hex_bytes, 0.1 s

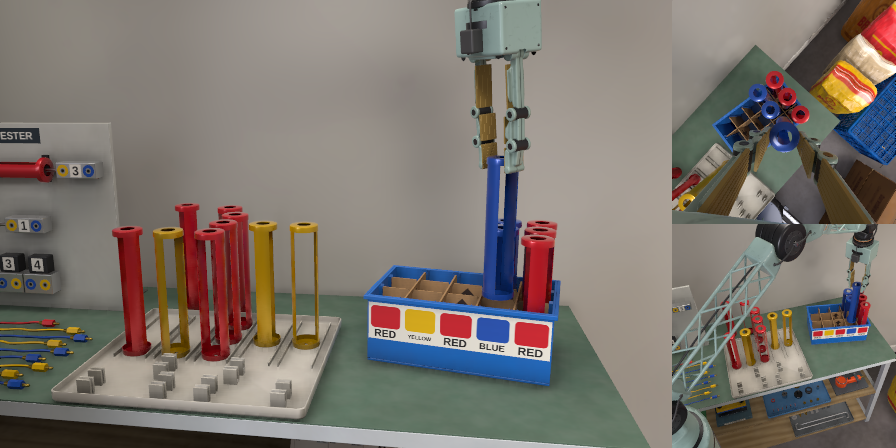R 274 120 1056, 9 100 4, 42 0 -91, 53. Base. Camera 1311, 0 22 98, 100 1 0

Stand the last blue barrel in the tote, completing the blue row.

7E4806825800800800BB9800800800
